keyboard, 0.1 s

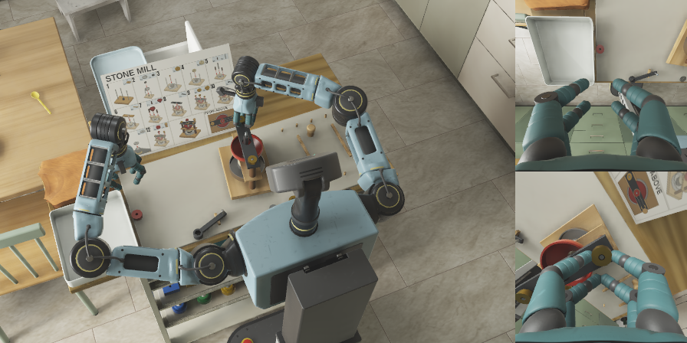R -27 1461 1154, 0 100 0, 28 0 96, 20, tips 18 -17 130, 19 19 130, -19 6 126, -19 -6 126. L -347 1349 868, 1 100 0, 93 -1 37, 31, tips 19 23 131, 19 -24 131, -19 -24 131, -19 24 131. Base. Camera 1649, 0 83 55, 100 -1 0

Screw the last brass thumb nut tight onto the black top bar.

R> a3 s3 e12 x15 thumb 0 -1 0 index 0 1 1 middle 0 1 0 ring 0 -1 0
